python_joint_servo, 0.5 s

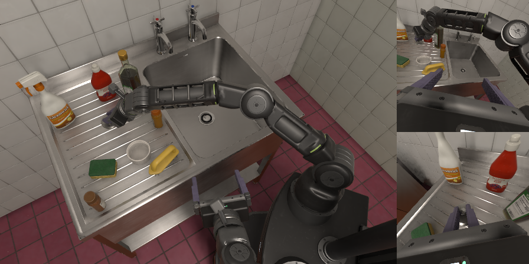R joints 5 59 25 52 -61 39 28, 844 -158 392, 68 3 -73, 4 -100 0, 19. L joints -29 -22 -8 144 47 27 101, 376 -21 533, 40 -77 -50, -86 -50 7, 110. Torso joints 570. Camera 333 254 1265, 17 -47 -87, -93 -36 1
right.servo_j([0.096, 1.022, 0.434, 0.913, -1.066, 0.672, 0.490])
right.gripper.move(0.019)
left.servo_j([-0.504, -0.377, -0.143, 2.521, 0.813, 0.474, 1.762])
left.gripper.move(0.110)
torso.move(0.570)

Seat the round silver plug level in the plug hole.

right.servo_j([0.142, 0.663, 0.352, 1.308, -1.140, 0.701, 0.839])
right.gripper.move(0.000)
left.servo_j([-0.504, -0.375, -0.144, 2.521, 0.814, 0.473, 1.760])
